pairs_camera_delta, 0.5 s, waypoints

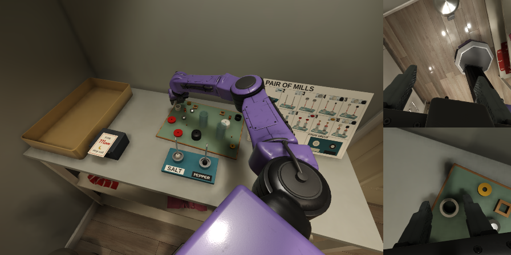R -79 -147 932, -13 23 96, 96 -22 19, 50. L -531 257 75, 0 65 76, 73 -52 45, 94. Base. Head -43 50. Camera 682, 0 -65 -76

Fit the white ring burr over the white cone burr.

R: position x=-1 y=+22 z=+27 rotation rx=+0.1 ry=-0.1 rz=-0.1 | L: position x=+0 y=+1 z=+0 | base forward=+0 left=+0 turn_left=+0.0
